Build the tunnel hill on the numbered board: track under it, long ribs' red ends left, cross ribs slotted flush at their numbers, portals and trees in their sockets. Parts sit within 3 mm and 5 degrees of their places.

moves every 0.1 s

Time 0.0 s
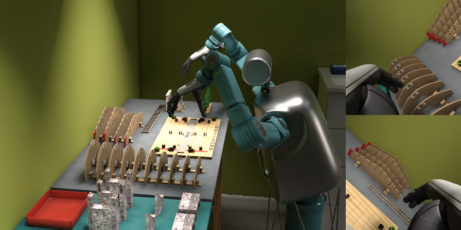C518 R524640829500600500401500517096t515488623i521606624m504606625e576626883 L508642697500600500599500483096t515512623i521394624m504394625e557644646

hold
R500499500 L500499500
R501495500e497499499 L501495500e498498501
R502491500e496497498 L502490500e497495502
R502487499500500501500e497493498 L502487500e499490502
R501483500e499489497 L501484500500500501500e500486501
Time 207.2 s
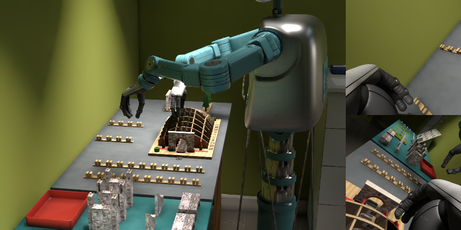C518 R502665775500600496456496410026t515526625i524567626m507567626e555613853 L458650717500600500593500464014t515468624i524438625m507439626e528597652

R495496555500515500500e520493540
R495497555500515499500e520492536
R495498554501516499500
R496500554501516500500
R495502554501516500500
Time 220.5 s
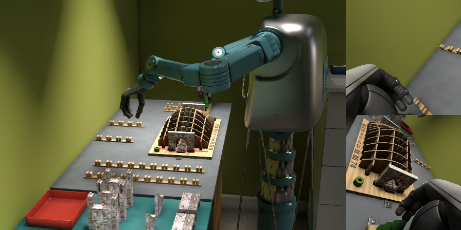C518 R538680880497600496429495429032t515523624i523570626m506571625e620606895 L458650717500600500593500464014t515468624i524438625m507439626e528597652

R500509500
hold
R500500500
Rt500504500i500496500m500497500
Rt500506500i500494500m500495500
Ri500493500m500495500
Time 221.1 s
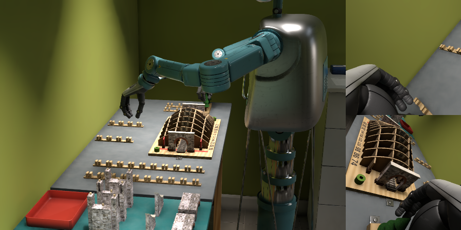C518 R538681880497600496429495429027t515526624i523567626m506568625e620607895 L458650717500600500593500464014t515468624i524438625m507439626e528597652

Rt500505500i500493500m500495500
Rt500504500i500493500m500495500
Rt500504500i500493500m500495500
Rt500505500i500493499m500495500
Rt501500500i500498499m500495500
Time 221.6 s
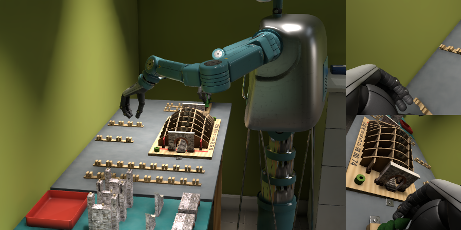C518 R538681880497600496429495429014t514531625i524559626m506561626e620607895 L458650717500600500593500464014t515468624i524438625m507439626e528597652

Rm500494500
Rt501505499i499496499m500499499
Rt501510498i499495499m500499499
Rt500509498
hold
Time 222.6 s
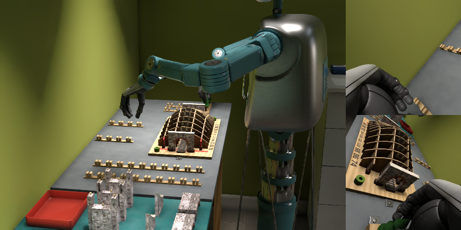C518 R538679880497600496429495429013t514531625i524558626m507560626e620606895 L458650717500600500593500464014t515468624i524438625m507439626e528597652

R500478500t501508498
R499474498
R493470486
R487468471
R482470460500500501500
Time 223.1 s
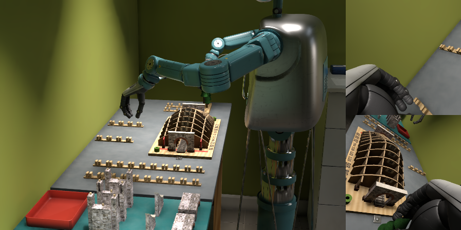C518 R535664872497600497429495429013t514531625i524558626m507560625e621602896 L458650717500600500593500465014t515468624i524438625m507439626e528597652

R480474454
R479478452e476500499
R479480451
R478483450
R478487449
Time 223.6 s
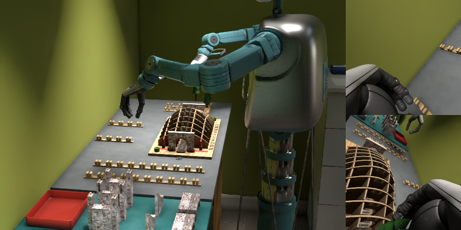C518 R523654846496600497429495429013t514531625i524558626m507560625e607603895 L458650717500600500593500465014t515468624i524438625m507439626e528597652

R478489449
R478490448
R477490448
R477491449499500501500e457502479
R478491449
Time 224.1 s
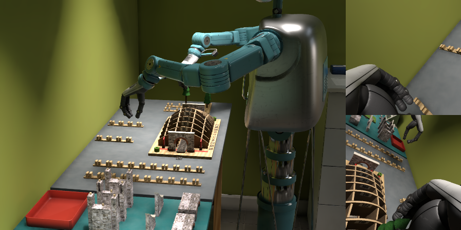C518 R510649818496600496429494429013t514531625i524558626m507560625e585606887 L458650717500600500593500465014t515468624i524438625m507439626e528597652

R478491448t502508498
R478497448t502509498i499495499
R477503449
R478510449
R478515450
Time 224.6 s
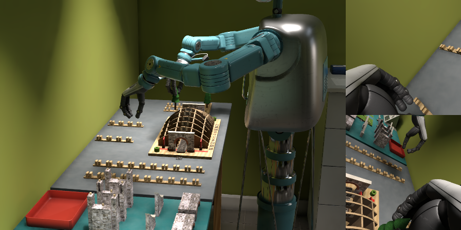C518 R498650791496600496430494429013t514532625i524558626m507560625e564609869 L458650717500600500593500465014t515468624i524438625m507439626e528597652

R479518451e473507457
R479519451
R478519451
R478520451
R479520451e484497448
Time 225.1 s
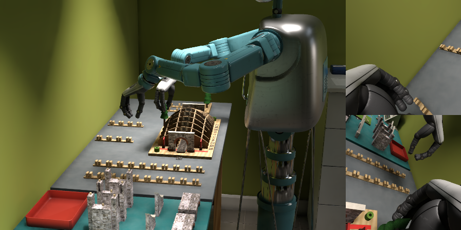C518 R486660765496600496430494429013t514532625i524558626m507560625e551612843 L458650717500600500593500465014t515468624i524438625m507439626e528597652

R480519453e488494447
R482515461e494497452
R487512471
R492509486
R497506496
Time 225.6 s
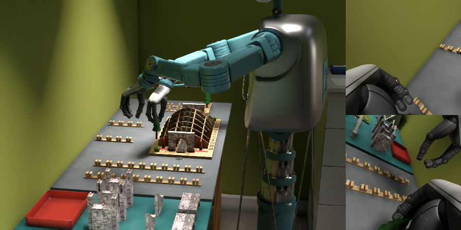C518 R479666749496600496429494429012t514532625i524558626m507560625e547611821 L458650717500600500593500464014t515468624i524438625m507439626e528597652

R499504501
R500503501500500501500
R500502501500500501500
R500501500
hold
hold
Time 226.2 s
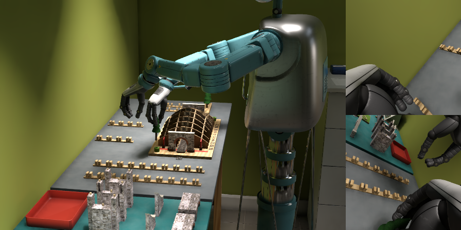C518 R479667749495600496430493429012t514532625i524558626m507560625e548612821 L458650717500600500593500464014t515468624i524438625m507439626e528597652

R500503500499500498500
R500506499497500497500
R500512499
R500516500499500499500
R501514500
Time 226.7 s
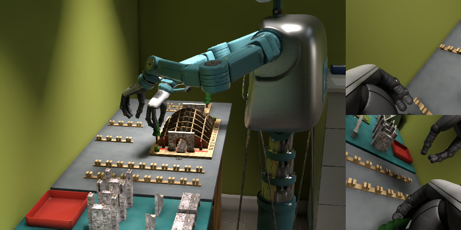C518 R479672749498600493429493429012t514532625i524558626m507560625e549614819 L458650717500600500593500465014t515468624i524438625m507439626e528597652

R500510500
R500508500
R500506500
R500504500
hold
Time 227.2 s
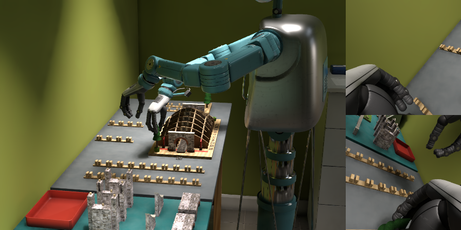C518 R479676749498600493429493430012t514532625i524558626m507560625e549616817 L458650717500600500593500464014t515468624i524438625m507439626e528597652

R500500500
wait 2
R500503500t502508498i499494498m499497499
R500506500
R500508500
R500508500
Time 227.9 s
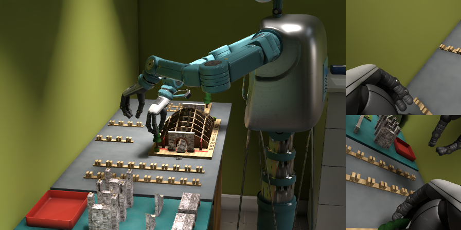C518 R479678749498600493429494430012t514532625i524558626m506560625e550617816 L458650717500600500593500464014t515468624i524438625m507439626e528597652

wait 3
Rt501504499i499497499m500499500
Rt499500500i500499500m500499500
Rt500499500i500501500m500501500
R500501500t500498500i500502500m500502500
Rt501498500i500503500m500503500
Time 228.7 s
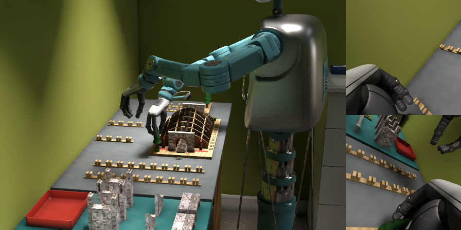C518 R479679749498600493429493430015t514530625i524559626m506560625e550618816 L458650717500600500593500464014t515468624i524438625m507439626e528597652

Rt501497500i500503500m500504500
R500500500t501493500i500511499m500509500
hold
Rt500496499
hold
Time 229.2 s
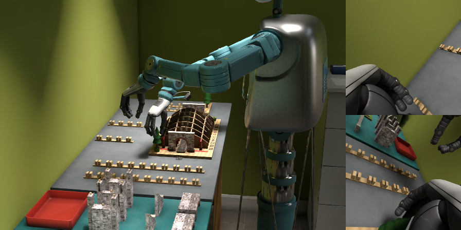C518 R479679749498600493429493430032t515523625i524570625m506570625e550618815 L458650717500600500593500464014t515468624i524438625m507439626e528597652

Rm501501500
hold
hold
hold
hold
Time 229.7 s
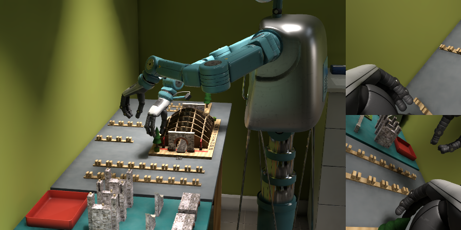C518 R479679749498600493429493430033t515523624i524571625m507571625e550618816 L458650717500600500593500464014t515468624i524438625m507439626e528597652

hold
R500493500
R500485500
R500477500
R501474503
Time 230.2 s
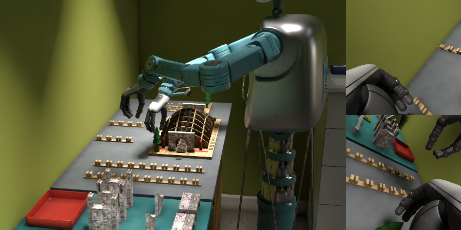C518 R479674749498600493429493430033t515523624i524571625m507571625e549616818 L458650717500600500593500464014t515468624i524438625m507439626e528597652

R507475517500501500500e495489531
R514481533e499492549
R519488546500501499500
R521495551501502499500
R522498552
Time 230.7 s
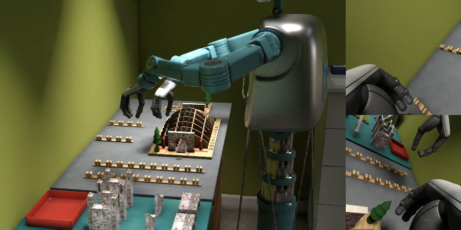C518 R487665767497600494428494431033t515523624i524571625m507571625e551613842 L458650717500600500593500464014t515468624i524438625m507439626e528597652

R522498552500502500500
R522498553500502499500
R522498553e526495547
R522498553501501499500e528492545
R522498553501502500500e532493542
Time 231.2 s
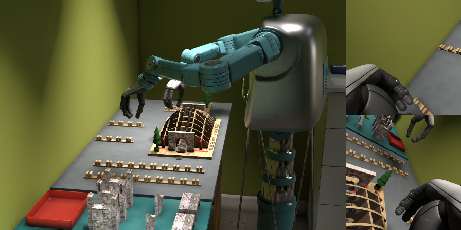C518 R499663794497600494426494433033t515523624i524571625m507571625e565612868 L458650717500600500593500464014t515468624i524438625m507439626e528597652

R522500553e535494538
R522502552500502499500e537493535
R521503552500502499500
R521504552
R521504552501502500500
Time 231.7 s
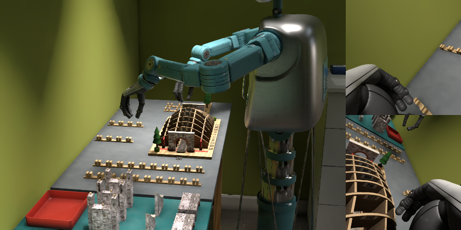C518 R510664822496600495424494436033t515523624i524571625m507571625e585608886 L458650717500600500593500464014t515468624i524438625m507439626e528597652

R522504552 L500500500
R522504552500502499500
R521503552500502499500
R521503552
R521504552501502500500
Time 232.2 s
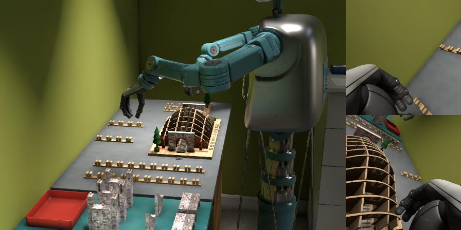C518 R523666850496600496421494438033t515523624i524571625m507571625e606603895 L458650717500600500593500464014t515468624i524438625m507439626e528597652

R521504553e533487507
R521503552501502500500
R521503552
R522505552500502499500
R521507552
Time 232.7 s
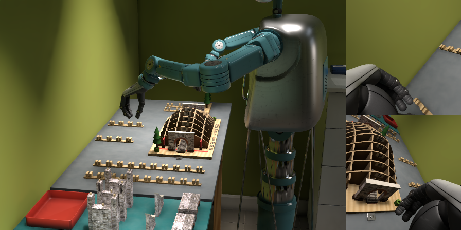C518 R534668877496600497419495441033t515523624i524571625m507571625e622599897 L458650717500600500593500464014t515468624i524438625m507439626e528597652

R519510548501501500500
R515515537501501500500
R510517525
R505512512
hold
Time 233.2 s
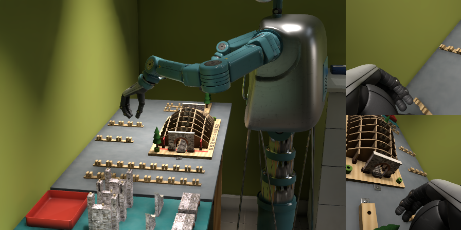C518 R542674894496600497418495443033t515523624i524571625m507571625e625600896 L458650717500600500593500464014t515468624i524438625m507439626e528597652

R500500500
hold
hold
R499507500
R498514500
R498517500
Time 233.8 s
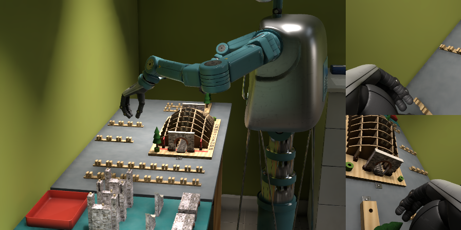C518 R541677894496600497418495442033t515523624i524571625m507571625e623601896 L458650717500600500593500464014t515468624i524438625m507439626e528597652

R500515500
R500509500
hold
hold
Rt500502500i499497500m500497500
Rt500504500i499495500m500495500
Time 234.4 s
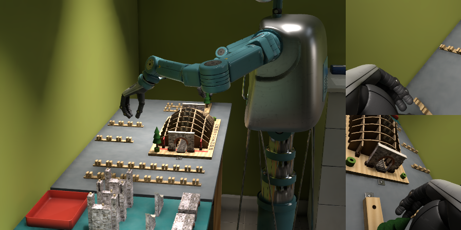C518 R541681895496600497418495443032t515523624i524570625m507570625e622603896 L458650717500600500593500464014t515468624i524438625m507439626e528597652

Ri500495500m500495500
Rt500504500i500495500m500495500
Rt500503500i500495500m500495500
Rt500503501i500495500m500495500
Rt500503501i500495500m500495500
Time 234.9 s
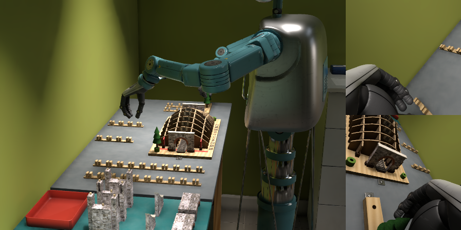C518 R541681895496600497418495443019t515529624i524562626m507562625e622603896 L458650717500600500593500464014t515468624i524438625m507439626e528597652

Rt500504500i500495500m500495500
Rt500506500i500494500m500495500
Rt500502500i500498500m500499500
Rt500506499i499498499m499498499
Rt501509497i499498498m499497498
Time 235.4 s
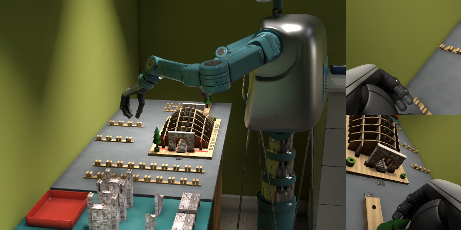C518 R541681895496600497418495443014t515530625i524559626m507559626e622603896 L458650717500600500593500464014t515468624i524438625m507439626e528597652

hold
Rt501509498i499495499m500494498
hold
hold
hold
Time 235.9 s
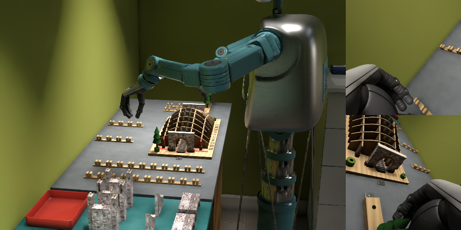C518 R541681895496600497418495443013t515531625i524558626m506559626e622603896 L458650717500600500593500464014t515468624i524438625m507439626e528597652

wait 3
R501501500
hold
hold
R500502500
hold
hold
R501495500
R501487500
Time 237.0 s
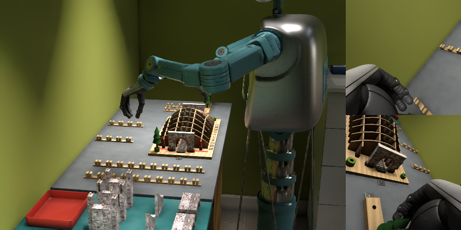C518 R541681894496600497418495443013t515531625i524558626m506559626e623603896 L458650717500600500593500464014t515468624i524438625m507439626e528597652

R500479500
R498475498
R487475489
R476481478e488496501
R467488470500500501500e479502500
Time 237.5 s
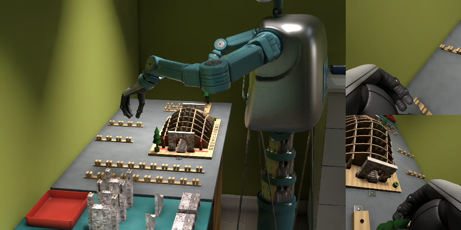C518 R536669890496600497418495443013t515531625i524558626m506559626e622599897 L459650717500600500593500465014t515468624i524438625m507439626e528597652

R463494466e472504499
R462498464
R462497464499500501500
R463497464
R463498464
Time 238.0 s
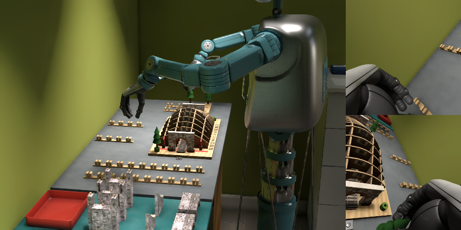C518 R516667872495600497418494443012t515531625i524558626m506559626e605603895 L458650717500600500593500465014t515468624i524438625m507439626e528597652

R463498465
R464498466500500501500
R471498472
R479499480
R489501490
